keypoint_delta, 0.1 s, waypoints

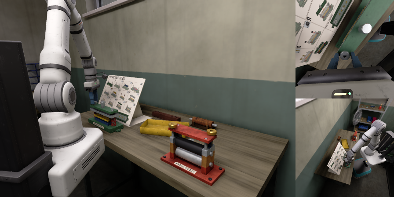R -332 272 1052, 1 100 0, -14 0 -99, 39. Base. Camera 402, -1 25 97, 100 5 0

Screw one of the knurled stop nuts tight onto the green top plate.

R501500501461501491536500506 B500500500
